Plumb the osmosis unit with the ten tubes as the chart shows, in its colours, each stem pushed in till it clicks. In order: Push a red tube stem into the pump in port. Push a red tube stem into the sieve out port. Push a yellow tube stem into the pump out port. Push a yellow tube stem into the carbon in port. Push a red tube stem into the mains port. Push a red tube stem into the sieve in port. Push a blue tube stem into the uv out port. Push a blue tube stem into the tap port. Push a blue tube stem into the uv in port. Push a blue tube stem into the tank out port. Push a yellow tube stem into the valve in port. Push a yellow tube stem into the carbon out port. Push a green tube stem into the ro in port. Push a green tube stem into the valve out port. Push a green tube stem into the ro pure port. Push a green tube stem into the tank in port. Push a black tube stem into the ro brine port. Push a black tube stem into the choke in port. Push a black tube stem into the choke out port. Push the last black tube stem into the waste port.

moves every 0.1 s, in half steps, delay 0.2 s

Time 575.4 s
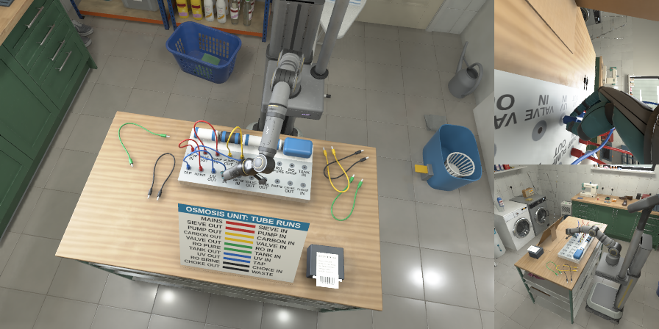C563 R485781386474581553410499457002t511529603i513549605m505538553e539715446

R501518504
R500518506501500498500
R498518506
R499512504t506525488
R498506501
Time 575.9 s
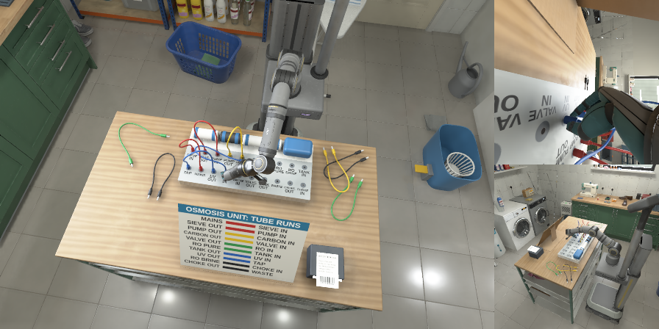C563 R485781386474581553410499457001t510530603i513549606m505538553e539714446

R498504501
hold
hold
Rt504521492i505477489
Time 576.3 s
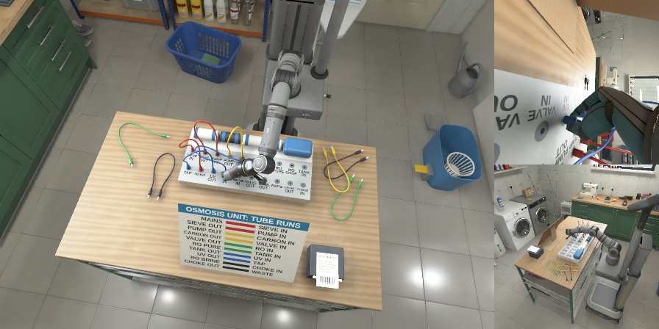C563 R485781386474581553410499457002t511529603i513549606m505538553e539714446

Rt501508498i501491497
Rt500499500i500501500
hold
Rt501499500i500501500
Rt501498500i500501500
Rt501495500i500505500m500500501
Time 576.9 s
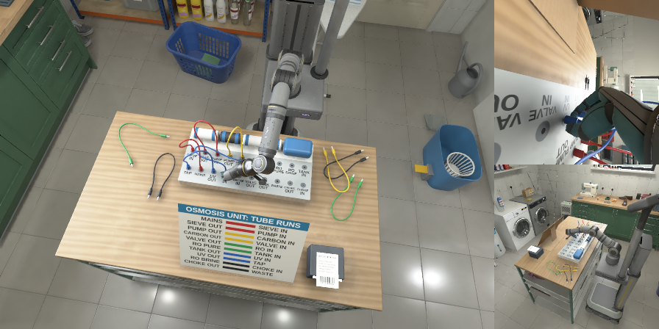C563 R485782386474581553410500457005t510527604i513551606m505538553e539714446

Rt501492500i499508499m500498503
Rt501495500i499506499m500497505
Rt501498501i500503500m500499504
Rm500500505
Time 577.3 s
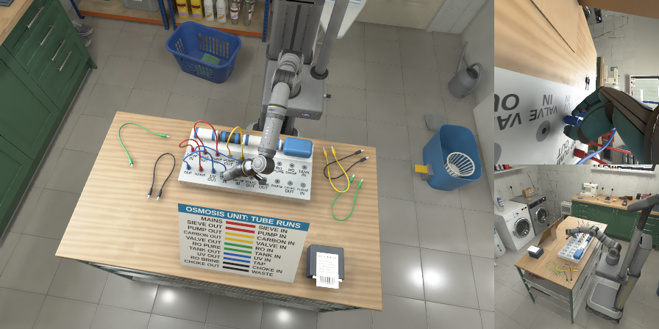C563 R485782386474581553410500457014t511521604i512558605m505536556e539714446

R501488496i500499500m500500502
R505476491i500499500m500500502
R510458486t501500500m500500502
R517446484
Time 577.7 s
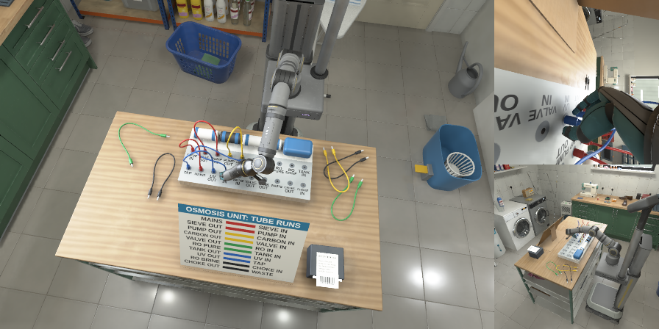C563 R486780386474581553410500457014t512521605i513558605m506536559e539714446

R534438489498486499500m500500502
R552440498497470497500m500501501
R567454515495452495500m500501501
R570470526495444495500
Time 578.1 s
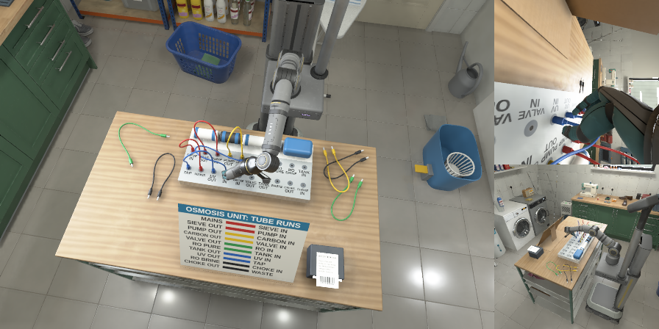C563 R491771384471582550413500450014t513521605i513558606m506536562e542708449

R569486536493438494500
R565496543493438494500
R559506548494436490500
R553512548496438491500
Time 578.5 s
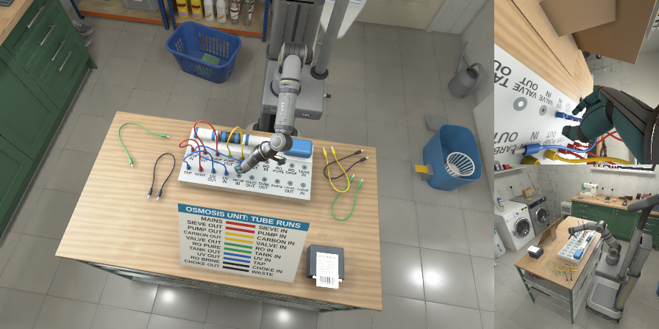C563 R502767388458584534437499423014t513521605i513558606m506537562e547692465

R541516545499444489500
R532518540498452491500
R522516531498462491500
R516512523498472493500
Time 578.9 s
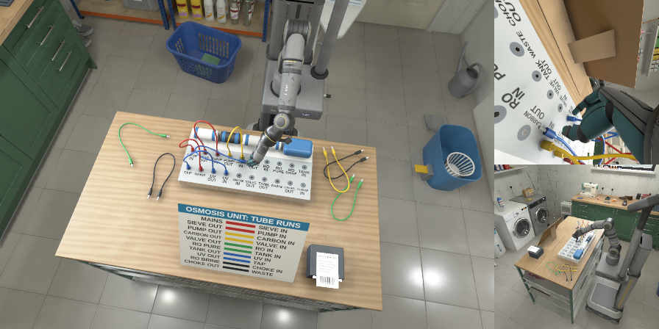C563 R510769396454587516468500405014t513521605i513558606m506537562e549684479

R509508513499484496500
hold
hold
hold
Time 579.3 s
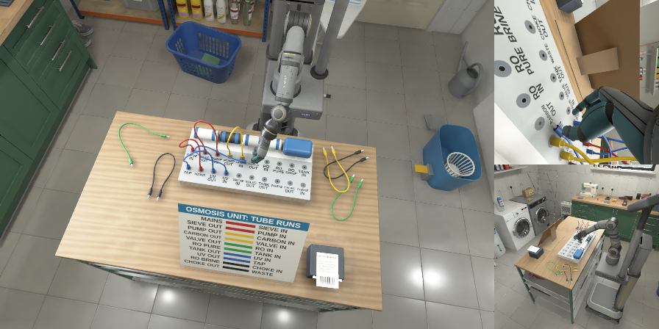C563 R513771399454588509480500402014t513521605i513558606m506537562e549682483

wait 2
R485510500
R473522501
R464534502
R465538505
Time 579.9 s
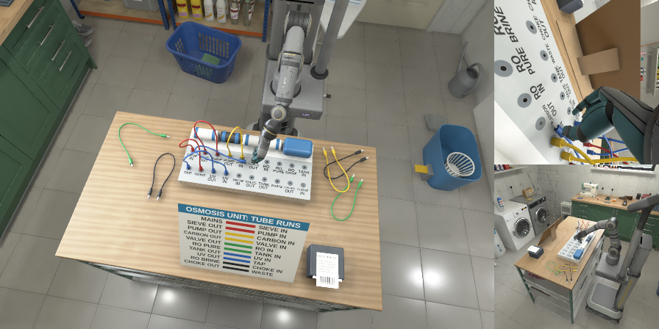C563 R512772399454589509480500402014t513521605i513558606m506537562e549683482

R471538506
R474534505
R480530503
R485522502
